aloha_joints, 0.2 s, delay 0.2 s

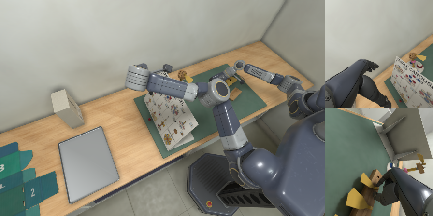R joints 57 66 -87 74 101 -61 -90, 552 -232 53, 34 0 -94, 0 100 0, 8, tips 16 30 124, 15 63 126, 7 44 74, -10 40 66, -21 39 60. L joints -8 112 75 59 -55 -107 -56, 601 289 418, 2 -23 -97, -93 35 -10, 96, tips 15 12 123, 21 -106 124, 4 -106 125, -13 -107 122, -28 -104 102. Torso joints 565. Base. Camera 198 537 981, 39 -33 -86, -60 -80 4
[-0.148, 1.947, 1.306, 1.036, -0.961, -1.864, -0.986, 1.00, 0.015, 0.012, 0.123, 0.021, -0.106, 0.124, 0.004, -0.106, 0.125, -0.013, -0.107, 0.122, -0.028, -0.104, 0.102, 0.999, 1.159, -1.516, 1.298, 1.760, -1.067, -1.566, 0.08, 0.016, 0.030, 0.124, 0.015, 0.063, 0.126, 0.007, 0.044, 0.074, -0.010, 0.040, 0.066, -0.021, 0.039, 0.060, 0.565, 0.000, 0.000, 0.000]

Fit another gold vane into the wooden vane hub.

[-0.148, 1.947, 1.306, 1.036, -0.961, -1.864, -0.986, 1.00, 0.015, 0.012, 0.123, 0.021, -0.106, 0.124, 0.004, -0.106, 0.125, -0.013, -0.107, 0.122, -0.028, -0.104, 0.102, 0.999, 1.155, -1.517, 1.297, 1.758, -1.065, -1.569, 0.00, 0.016, 0.035, 0.124, 0.016, 0.056, 0.126, 0.006, 0.044, 0.073, -0.010, 0.040, 0.066, -0.021, 0.039, 0.059, 0.565, 0.000, 0.000, 0.000]
